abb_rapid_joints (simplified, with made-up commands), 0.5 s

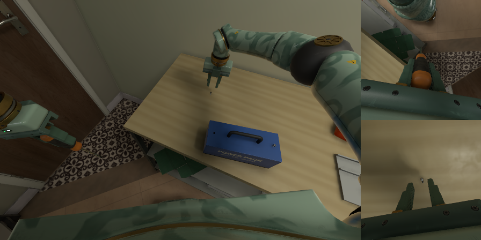R joints 93 18 -107 48 -106 87 25, 628 -204 55, 0 0 -100, -36 -93 0, 30. L joints 61 81 -49 139 -116 106 -162, 320 285 185, -1 -20 -98, 7 98 -20, 29. Torso joints 320. Base. Camera 143 -6 522, 54 -5 -84, -9 -100 0
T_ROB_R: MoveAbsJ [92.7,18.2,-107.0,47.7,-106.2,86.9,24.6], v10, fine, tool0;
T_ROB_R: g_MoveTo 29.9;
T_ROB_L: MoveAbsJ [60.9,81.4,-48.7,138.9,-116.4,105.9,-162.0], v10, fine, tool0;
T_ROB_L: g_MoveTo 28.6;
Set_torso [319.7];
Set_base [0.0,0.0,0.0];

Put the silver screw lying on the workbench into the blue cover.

T_ROB_R: MoveAbsJ [89.1,16.7,-106.7,44.0,-106.0,84.0,23.5], v80, fine, tool0;
T_ROB_R: g_MoveTo 16.9;
T_ROB_L: MoveAbsJ [61.0,81.4,-48.6,138.9,-116.4,105.9,-161.9], v10, fine, tool0;
T_ROB_L: g_MoveTo 0.0;
Set_base [0.0,-0.1,0.0];
